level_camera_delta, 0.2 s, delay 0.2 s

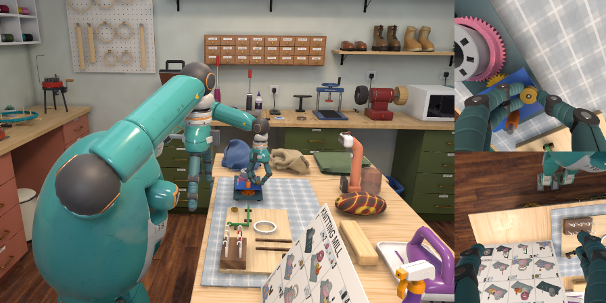R -59 322 741, 0 100 0, 9 0 100, 126, tips 0 -75 146, 12 74 147, -12 74 147. L 137 583 1425, 0 100 0, 81 0 -58, 16, tips 0 17 144, 12 -16 146, -12 -16 145. Base. Camera 1540, 0 30 95, 100 -1 0

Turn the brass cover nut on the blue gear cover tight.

R500500500 L499500500500601499485t500484494i500514495m500512496
